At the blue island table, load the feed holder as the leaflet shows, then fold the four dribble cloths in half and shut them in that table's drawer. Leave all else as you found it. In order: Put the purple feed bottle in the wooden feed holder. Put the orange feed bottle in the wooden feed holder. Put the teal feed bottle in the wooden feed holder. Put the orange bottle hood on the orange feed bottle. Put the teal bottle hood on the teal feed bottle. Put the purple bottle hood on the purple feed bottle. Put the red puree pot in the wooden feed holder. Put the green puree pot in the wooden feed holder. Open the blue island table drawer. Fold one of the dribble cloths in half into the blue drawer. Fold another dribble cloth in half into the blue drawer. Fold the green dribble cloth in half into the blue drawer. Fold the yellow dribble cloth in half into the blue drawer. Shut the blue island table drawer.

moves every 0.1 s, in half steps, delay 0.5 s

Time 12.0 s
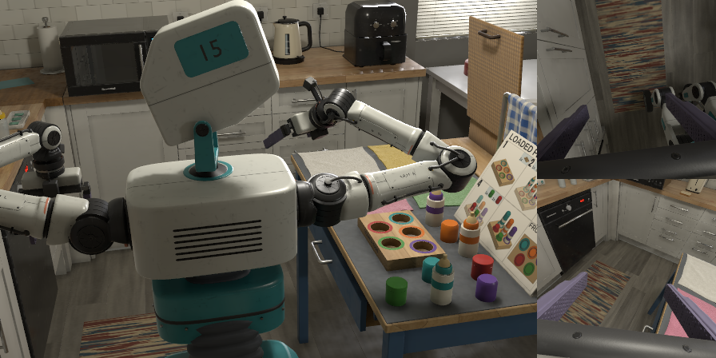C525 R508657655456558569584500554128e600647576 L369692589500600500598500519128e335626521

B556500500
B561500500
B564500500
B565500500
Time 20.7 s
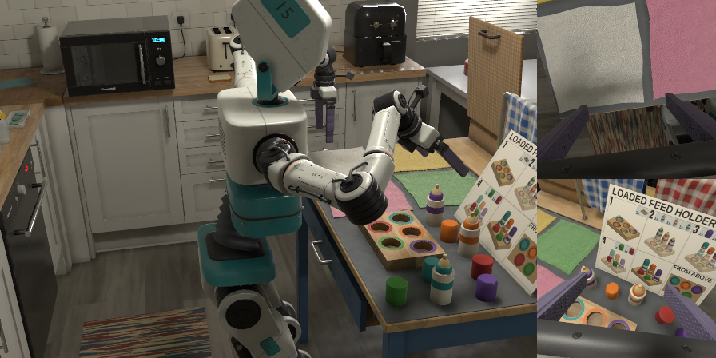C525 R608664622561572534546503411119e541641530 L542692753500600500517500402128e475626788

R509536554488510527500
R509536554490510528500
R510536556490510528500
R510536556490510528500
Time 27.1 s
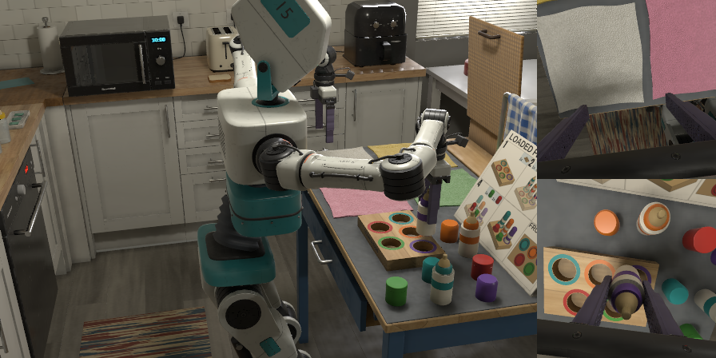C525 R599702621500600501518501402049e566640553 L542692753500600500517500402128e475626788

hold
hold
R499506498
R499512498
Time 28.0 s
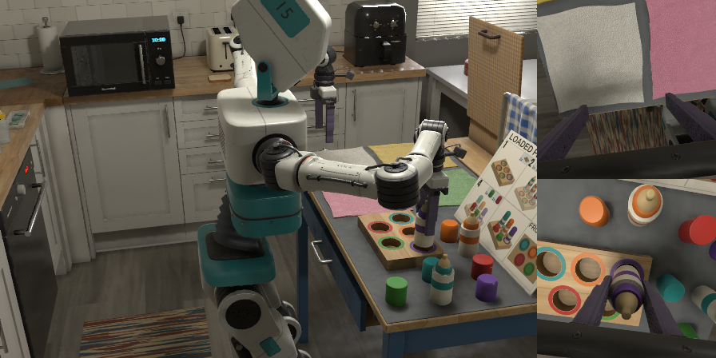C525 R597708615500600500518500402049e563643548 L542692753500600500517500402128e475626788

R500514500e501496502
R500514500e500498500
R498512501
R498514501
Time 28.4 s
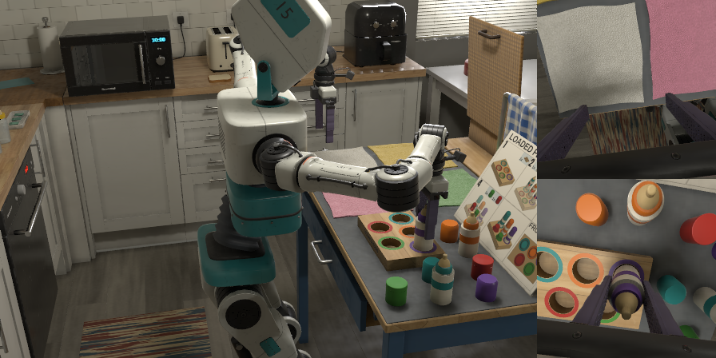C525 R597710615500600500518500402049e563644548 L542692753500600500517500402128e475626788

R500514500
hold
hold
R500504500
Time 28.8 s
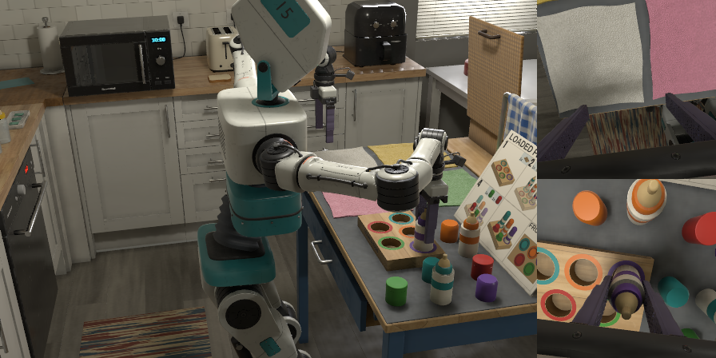C525 R597713615500600500518500402049e563644548 L542692753500600500517500402128e475626788

R500508500
R500510500
R502512499500500500500
hold
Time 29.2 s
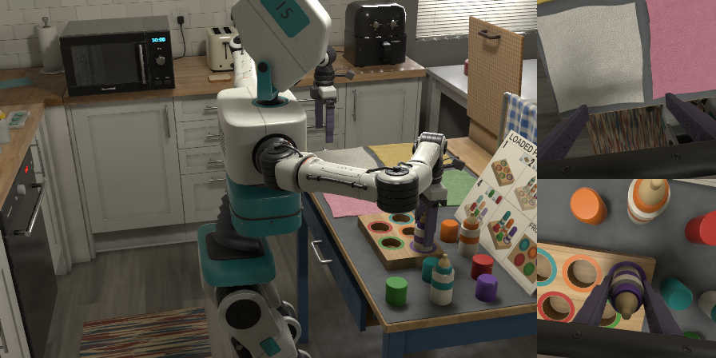C525 R596715615500600500518500402049e563645548 L542692753500600500517500402128e475626788

hold
R500508500
R500504500
R502500499
R502498499
R500496500
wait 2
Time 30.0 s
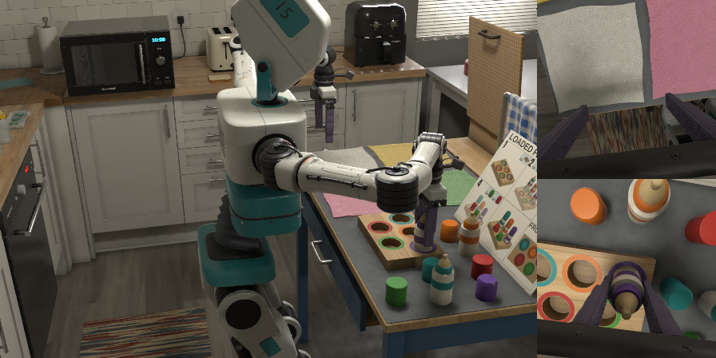C525 R596715615500600500518500402049e563645548 L542692753500600500517500402128e475626788

hold
R500500500
R500504500500500500523
hold
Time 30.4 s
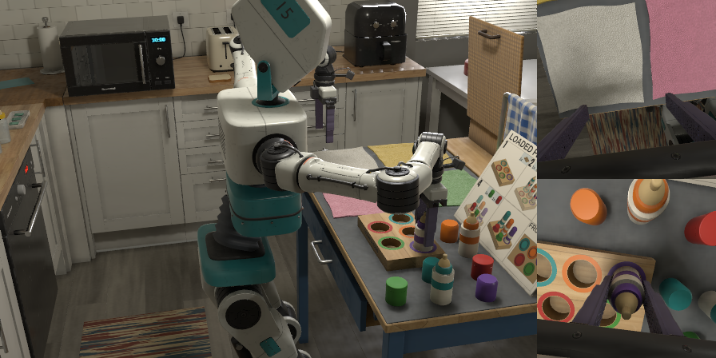C525 R596715615500600500518500402049e563645548 L542692753500600500517500402128e475626788

hold
hold
hold
R500500500
hold
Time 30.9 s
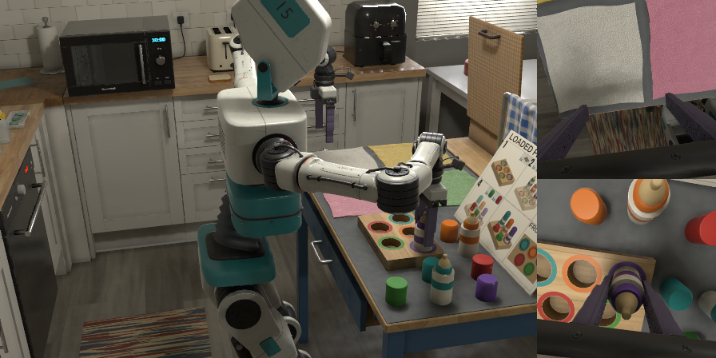C525 R596715615500600500518500402049e563645548 L542692753500600500517500402128e475626788

hold
R522500503
R545500508
R552502510
R549502509
R547504503
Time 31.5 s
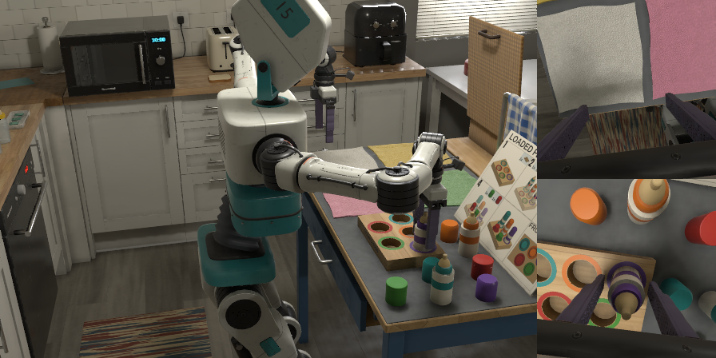C525 R596716615500600500518500402072e563646548 L542692753500600500517500402128e475626788

R546508500
R544508500
R544508500
R539506502
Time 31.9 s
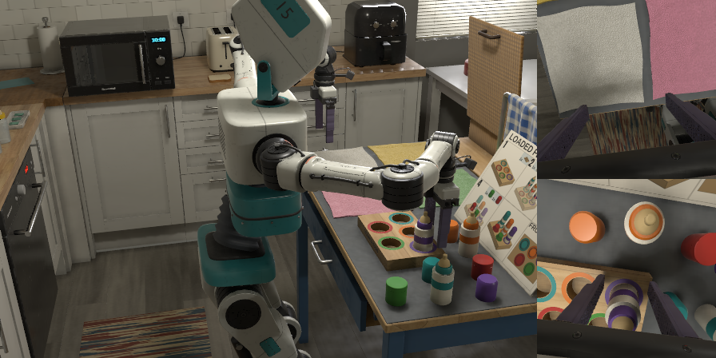C525 R606716616499600500518500402072e566646552 L542692753500600500517500402128e475626788

R533504504
R531502505
R531502505
R531502505
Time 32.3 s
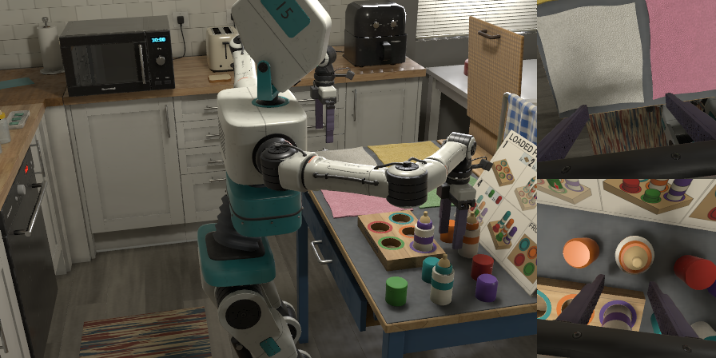C525 R614717617499600500518500402072e570647557 L542692753500600500517500402128e475626788

R529502505
R518502503
hold
R500500500
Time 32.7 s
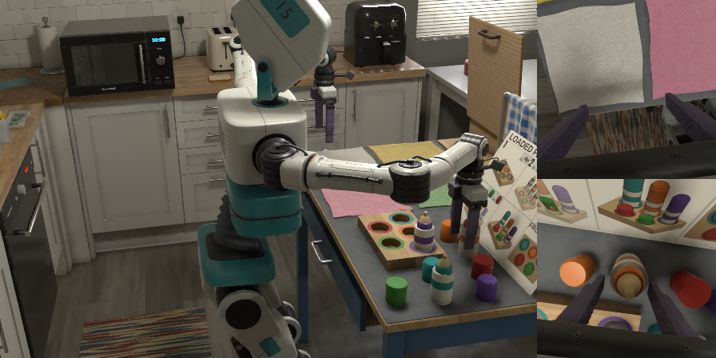C525 R622718617499600500518500402072e572648562 L542692753500600500517500402128e475626788

R500500500499500498494
Re500492500
R500500500500500500500
hold
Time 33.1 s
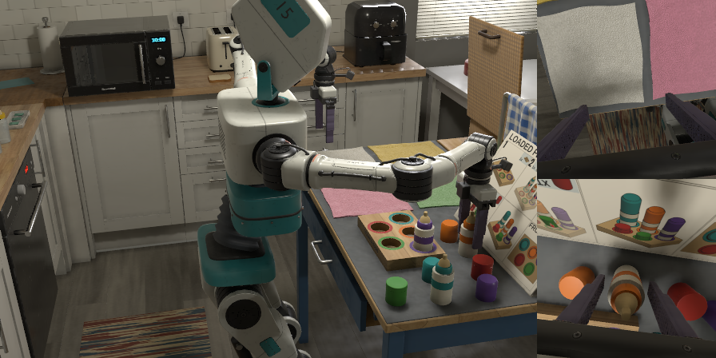C525 R628718619499600500518500402072e574648566 L542692753500600500517500402128e475626788

R500500500500500500494
hold
R500500500500500500494
hold
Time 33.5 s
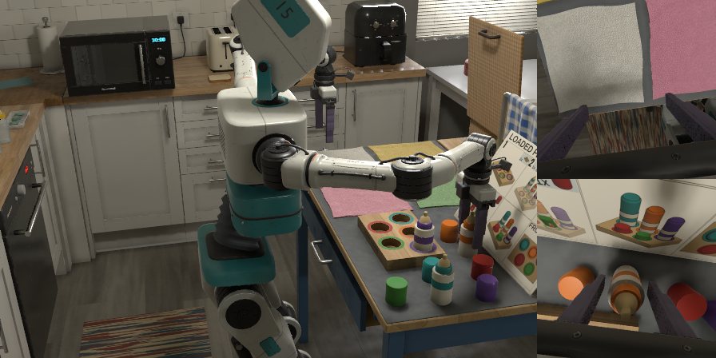C525 R628719618500600500518500402066e574647566 L542692753500600500517500402128e475625788

R500500500500500500494
hold
R500500500500500500494
hold
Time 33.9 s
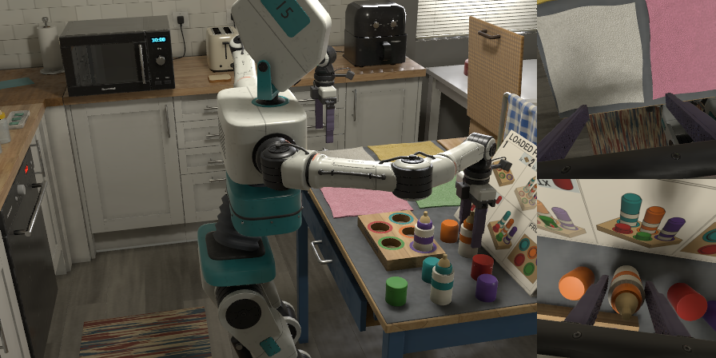C525 R628719619500600500518500402054e574647566 L542692753500600500517500402128e475625788

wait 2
R500478500
R500458500
R500448500
R495448504
R481448525
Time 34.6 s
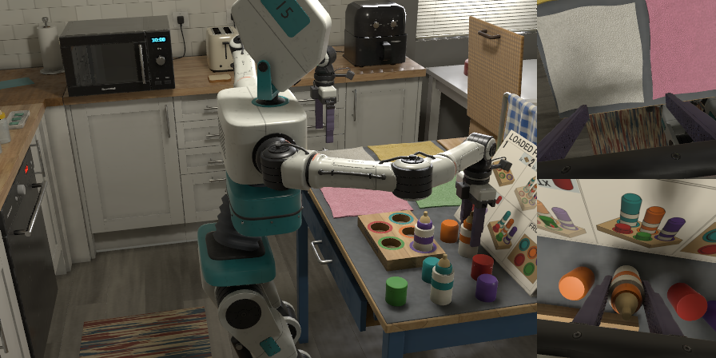C525 R628719619500600500518500402049e574647566 L542692753500600500517500402128e475625788

R463452548
R455470548
R454490538501500502500
R454500532
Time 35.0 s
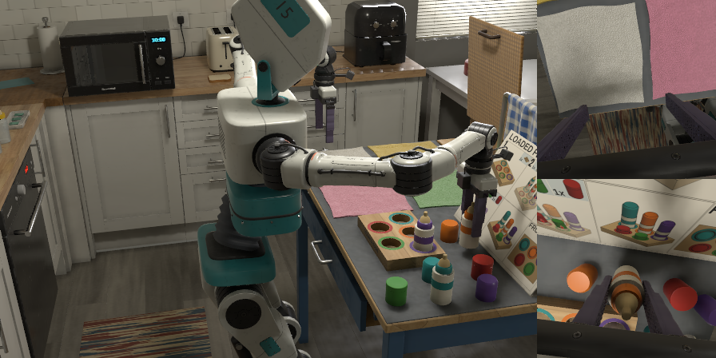C525 R628711619500600500518500402049e574644566 L542692753500600500517500402128e475625788

R454500532
R454500532
R453500530
R451502516e496492493
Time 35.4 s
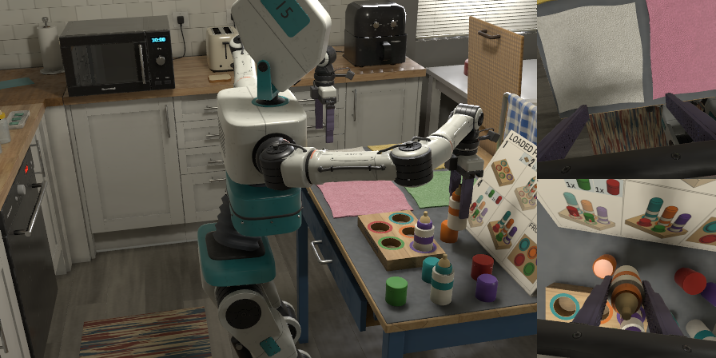C525 R620702627501600500518499402049e574640568 L542692753500600500517500402128e475625788

R446506503
R444508495
R448508494
R465510497
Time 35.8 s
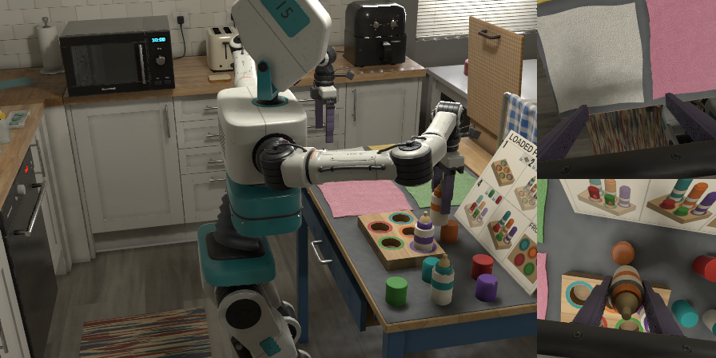C525 R610702634500600500518500402049e574640568 L542692753500600500517500402128e475625788

R483512499
R491514499
R491514499
hold
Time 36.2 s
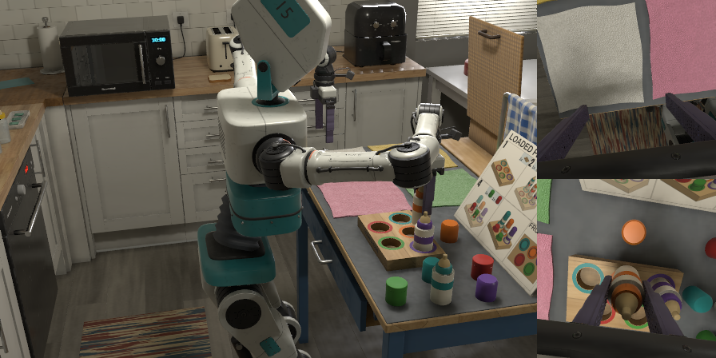C525 R598704635500600500518500402049e573639565 L542692753500600500517500402128e475626788

R497502499
hold
hold
R500504500
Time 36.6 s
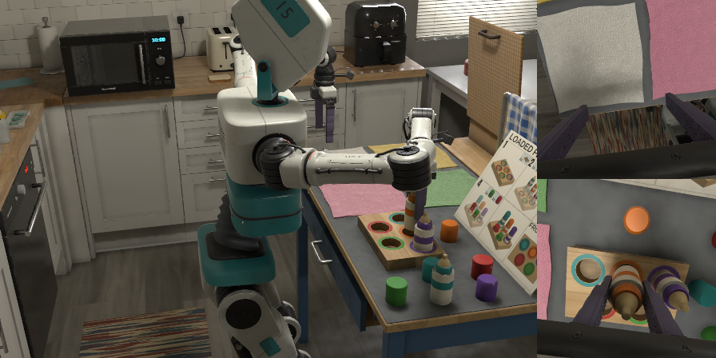C525 R594706635500600500518500402049e572640563 L542692753500600500517500402128e475626788

R500510500
R502512499
R502508499
R500506500
R500508500
